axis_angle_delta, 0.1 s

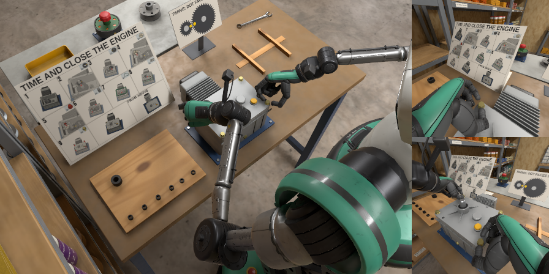R 390 -94 1007, -18 54 -82, 95 30 -1, 11, tips 17 29 106, 17 65 108, 6 44 74, -9 40 66, -21 39 59. L 518 88 1008, 46 -35 -81, -61 -79 0, 9, tips 17 -30 107, 18 -64 108, 6 -43 74, -10 -40 66, -21 -39 59. Base. Camera 5 471 1926, 39 -32 -87, -63 -78 0

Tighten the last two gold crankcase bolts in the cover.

right position: 0.1 -0.1 0.1; rotation: 0.00 -0.09 1.00 2.4; gripper: 0.4; thumb: 0.0 0.4 0.0; index: 0.0 -0.4 0.0; middle: 0.0 0.0 0.0; ring: -0.1 -0.1 0.0; little: 0.0 0.0 0.0
left position: -0.1 0.0 -0.3; rotation: 0.08 0.12 0.99 3.3; gripper: 0.3; thumb: 0.0 -0.4 0.0; index: 0.1 0.5 0.0; middle: 0.0 -0.1 0.0; ring: 0.0 0.0 0.0; little: 0.0 0.0 0.0
base: 0.0 0.0 0.0
